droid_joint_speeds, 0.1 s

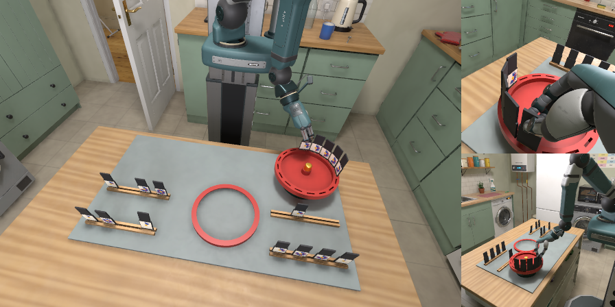R joints -44 40 139 -46 44, 361 337 958, -8 50 -86, 98 18 1, 0, tips 15 40 125, 21 55 125, 4 54 125. Torso joints 764. Base. Camera 1002 129 1479, -69 -7 -72, -15 99 5

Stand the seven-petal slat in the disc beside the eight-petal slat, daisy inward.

[-0.01, 0.05, -0.02, -0.06, 0.08, 1.00, -0.004, -0.024, 0.004, 0.004, 0.019, 0.006, -0.002, 0.010, 0.002, 0.000, 0.000, 0.000, 0.00]
